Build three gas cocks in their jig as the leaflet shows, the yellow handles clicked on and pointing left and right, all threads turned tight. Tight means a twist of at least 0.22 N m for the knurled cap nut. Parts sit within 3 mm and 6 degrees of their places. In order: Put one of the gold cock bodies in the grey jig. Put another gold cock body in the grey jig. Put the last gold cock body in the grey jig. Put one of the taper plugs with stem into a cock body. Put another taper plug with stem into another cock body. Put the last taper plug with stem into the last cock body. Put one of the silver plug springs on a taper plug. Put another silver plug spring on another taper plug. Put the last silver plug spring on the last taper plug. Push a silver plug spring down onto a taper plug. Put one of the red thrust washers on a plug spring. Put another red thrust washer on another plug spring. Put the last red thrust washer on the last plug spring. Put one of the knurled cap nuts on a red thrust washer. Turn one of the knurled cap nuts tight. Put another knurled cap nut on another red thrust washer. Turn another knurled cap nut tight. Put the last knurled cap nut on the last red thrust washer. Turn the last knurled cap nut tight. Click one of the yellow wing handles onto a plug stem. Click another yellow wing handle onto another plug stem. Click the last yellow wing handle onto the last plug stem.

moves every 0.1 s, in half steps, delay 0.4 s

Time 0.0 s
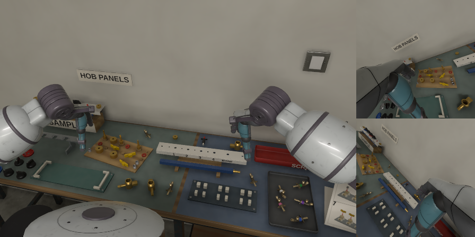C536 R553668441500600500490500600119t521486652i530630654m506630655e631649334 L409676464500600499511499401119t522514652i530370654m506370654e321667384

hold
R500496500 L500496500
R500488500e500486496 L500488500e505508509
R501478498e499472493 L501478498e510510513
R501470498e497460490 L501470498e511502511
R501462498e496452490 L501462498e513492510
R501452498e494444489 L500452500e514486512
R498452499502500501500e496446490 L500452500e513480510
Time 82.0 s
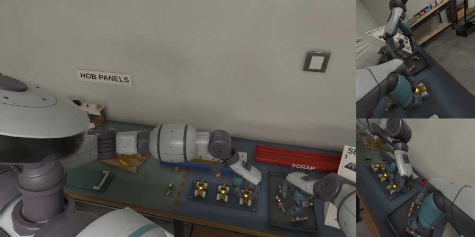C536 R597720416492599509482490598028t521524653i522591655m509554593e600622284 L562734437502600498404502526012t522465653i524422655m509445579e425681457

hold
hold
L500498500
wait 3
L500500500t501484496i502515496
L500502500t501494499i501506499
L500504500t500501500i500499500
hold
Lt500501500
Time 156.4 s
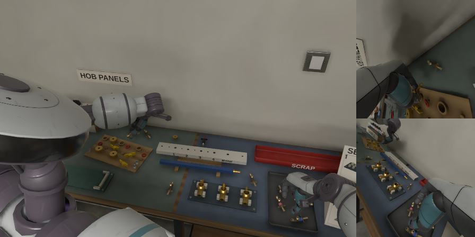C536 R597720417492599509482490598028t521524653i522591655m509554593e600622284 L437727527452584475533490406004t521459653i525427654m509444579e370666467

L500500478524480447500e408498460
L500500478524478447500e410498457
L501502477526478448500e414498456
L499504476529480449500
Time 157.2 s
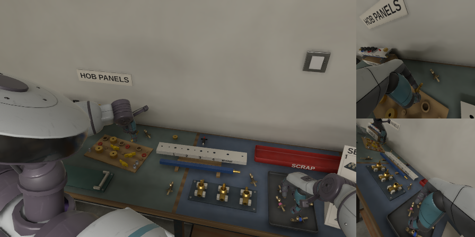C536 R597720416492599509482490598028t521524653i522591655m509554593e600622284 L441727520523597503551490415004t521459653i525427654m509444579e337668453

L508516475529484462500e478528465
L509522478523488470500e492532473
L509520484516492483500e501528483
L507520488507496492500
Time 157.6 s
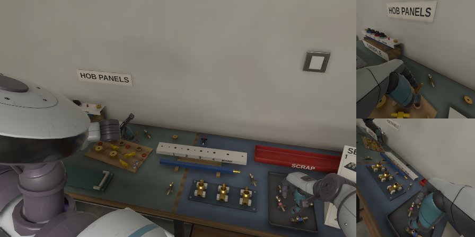C536 R597720416492599509482490598028t521524653i522591655m509554593e600622284 L442727516551581530560491420004t521459653i525427654m509444579e324669444

L504510495
L501506498
hold
hold
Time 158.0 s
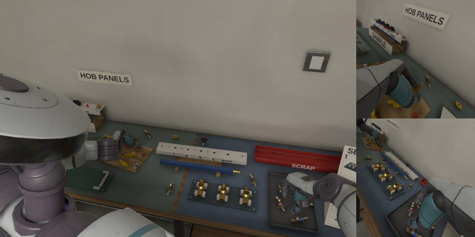C536 R597720416492599509482490598028t521524653i522591655m509554593e600622284 L445730513561565545564492424004t521459653i525427654m509444579e322675438

hold
L500502500
L502506501
L501510503
L501512503
L500512500
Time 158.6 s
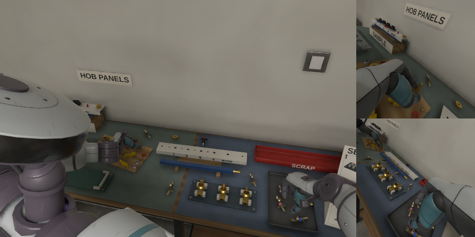C536 R597720416492599509482490598028t521524653i522591655m509554593e600622284 L445731512562565545564492424004t521459653i525427654m509444579e322676437

L501512498
L500512500
L500512500
L500512500
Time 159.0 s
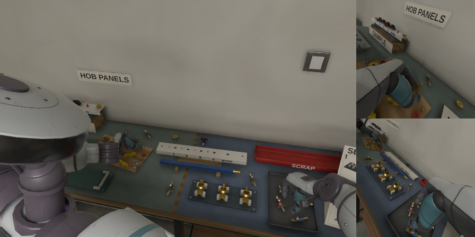C536 R597720416492599509482490598028t521524653i522591655m509554593e600622284 L445733513562565545564492424004t521459653i525427654m509444579e323677437

L500500500
hold
hold
hold
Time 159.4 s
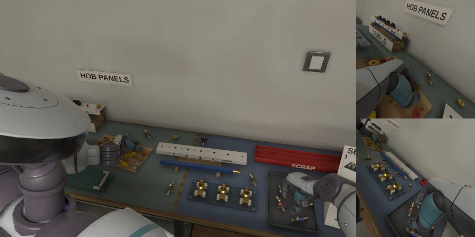C536 R597720416492599509482490598028t521524653i522591655m509554593e600622284 L445735513562565545564492424004t521459653i525427654m509444579e323679437

hold
hold
Lt504484495i502514495
L499500502t502493498i501506498
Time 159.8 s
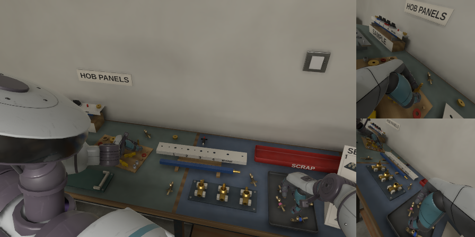C536 R597720416492599509482490598028t521524653i522591655m509554593e600622284 L445735513562565545564492424004t522459653i525427654m509444579e323679437

Lt500501500i500499500
hold
Lt500501500
Li500499500
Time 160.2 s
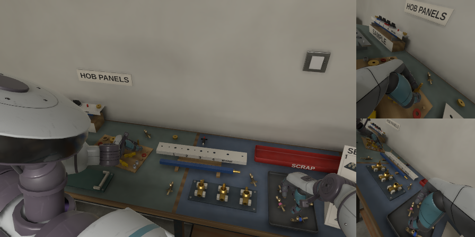C536 R597720416492599509482490598028t521524653i522591655m509554593e600622284 L445735513562565545564492424004t522459653i525427654m509444579e323679437

Lt500501500i500498500
Lt500505500i499494500m500501502
Lt500506500m500501507
hold
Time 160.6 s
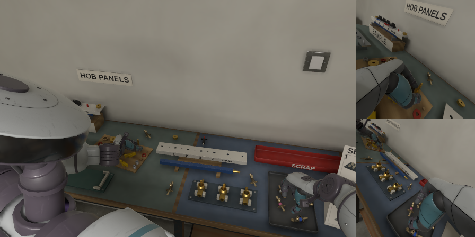C536 R597720416492599509482490598028t521524653i522591655m509554593e600622284 L445735513562565545564492424007t522461653i525425654m509444579e323679437

Lt500502500i499498500m500500507
hold
hold
L500492500m500500503
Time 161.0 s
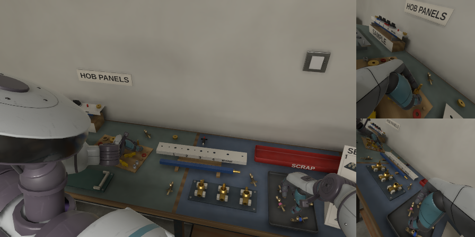C536 R597720416492599509482490598028t521524653i522591655m509554593e600622284 L445735513562565545564492424012t521465653i524420654m509445581e323679437

L500480500
L501462503493500508500m500500503
L503450503483500521500m499500502
L506448507474500532500m499500502
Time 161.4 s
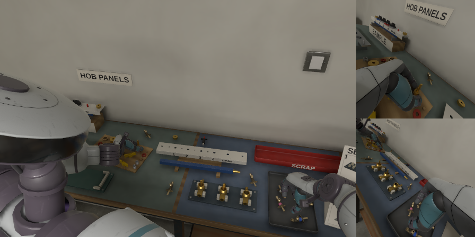C536 R597720416492599509482490598028t521524653i522591655m509554593e600622284 L445735513562565545564492424015t521467653i523418654m509445588e323679437

L508458506467502538500m500500502e548482548
L508466506464502541500m500501502e561488551
L508468507463502543500e572494551
L508474506463504543500e581500550
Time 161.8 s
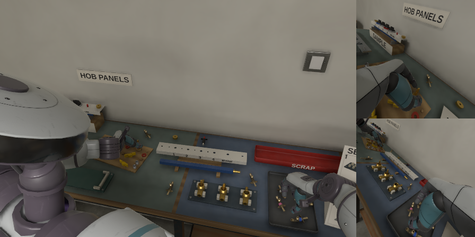C536 R597720416492599509482490598028t521524653i522591655m509554593e600622284 L445729513557571542565492425015t521467653i523418654m509445591e324676439

L508474506463504543500e585498550
L508478506467502538500
L508480506474502531500
L506488502483502521500
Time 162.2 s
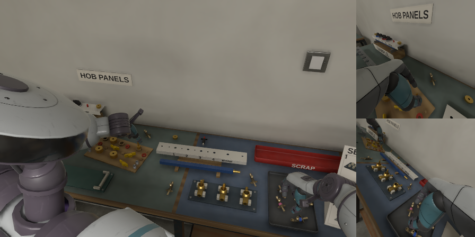C536 R597720416492599509482490598028t521524653i522591655m509554593e600622284 L445722513535591522567492426015t521467653i523418654m508446593e335673449

L502492501489500511500
L500498500496500505500
hold
L500500500
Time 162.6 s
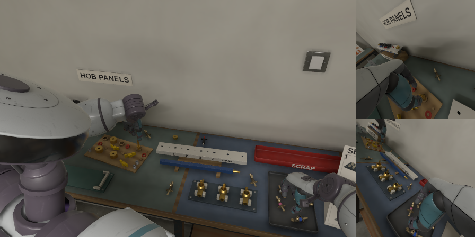C536 R597720417492599509482490598028t521524653i522591655m509554593e600622284 L446718514511599499567492426015t521467653i523418654m508446593e350673458

hold
hold
L500494500500514500500
L500484500500534500500
